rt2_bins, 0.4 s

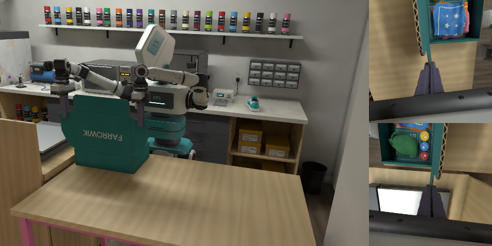R 503 -366 278, 0 0 -100, 100 -4 0, 2. L 488 48 278, 1 0 -100, -99 -11 -1, 2. Base. Camera 1747 619 747, -91 -25 -32, -28 96 4

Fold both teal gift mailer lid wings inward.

0 120 129 128 130 127 91 245 120 126 128 128 127 166 245 128 128 128
